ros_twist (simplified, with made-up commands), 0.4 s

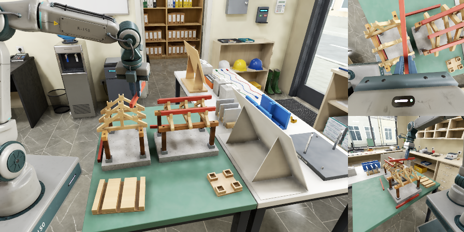R 409 304 309, -3 25 -97, 100 0 -3, 11. Base. Camera 606 -452 637, -6 87 -49, 100 7 0

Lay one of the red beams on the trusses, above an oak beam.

twist: {linear: {x: -0.040, y: 0.060, z: -0.081}, angular: {x: 0.01, y: -0.05, z: 0.59}}
gripper: {position: 0.000}
cmd_vel: {linear: {x: 0.000, y: 0.000}, angular: {z: 0.000}}
